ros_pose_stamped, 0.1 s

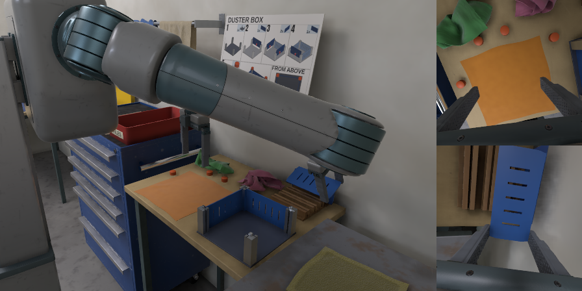R 714 -291 947, 43 5 -90, 89 11 43, 78. L 447 99 983, 0 0 -100, 0 -100 0, 128. Base. Camera -90 -815 1428, 54 77 -36, 82 -57 1
right_pose: {position: {x: 0.7141, y: -0.2914, z: 0.9468}, orientation: {x: 0.646, y: 0.730, z: 0.165, w: 0.148}}
right_gripper: {position: 0.0783}
left_pose: {position: {x: 0.4467, y: 0.0992, z: 0.9832}, orientation: {x: -1.000, y: 0.000, z: 0.001, w: 0.001}}
left_gripper: {position: 0.1280}
base: {forward: 0.0000, left: 0.0000, turn_left: 0.000}

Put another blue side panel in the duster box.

right_pose: {position: {x: 0.7010, y: -0.2912, z: 0.9746}, orientation: {x: 0.638, y: 0.738, z: 0.169, w: 0.142}}
right_gripper: {position: 0.0685}
left_pose: {position: {x: 0.4456, y: 0.0958, z: 0.9855}, orientation: {x: -1.000, y: 0.000, z: 0.000, w: -0.003}}
left_gripper: {position: 0.1250}
base: {forward: 0.0001, left: 0.0002, turn_left: 0.000}
